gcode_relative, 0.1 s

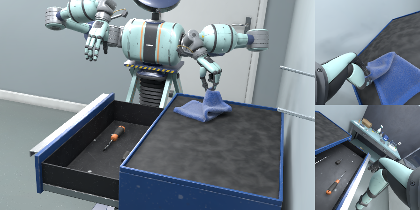R 517 -89 341, 0 0 -100, 100 0 0, 96, tips 15 -12 123, 21 106 124, 4 106 125, -13 107 122. L 458 366 242, 2 7 -100, -37 -93 -8, 0, tips 16 -37 123, 16 -58 124, 6 -45 63, -10 -43 56. Camera 1979 574 779, -89 -25 -38, -29 96 6

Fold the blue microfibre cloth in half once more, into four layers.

T2 G91 G1 X0.2 Y-4.5 Z-6.0
